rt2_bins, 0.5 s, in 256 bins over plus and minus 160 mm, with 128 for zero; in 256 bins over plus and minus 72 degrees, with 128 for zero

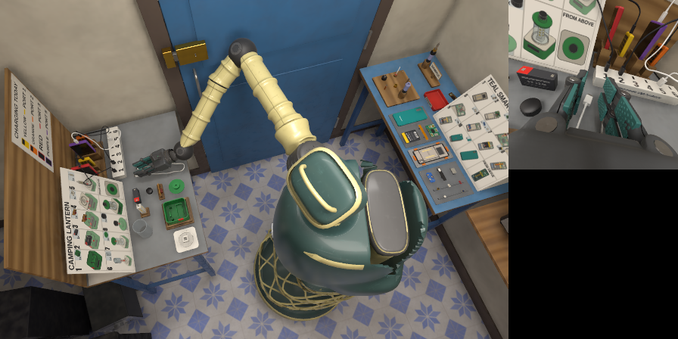R 785 -338 882, 91 23 -34, 24 -97 0, 30. Base. Camera 252 319 2322, 1 -41 -91, -100 1 -1

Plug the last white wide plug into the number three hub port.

0 134 130 108 128 128 112 193 128 128 128
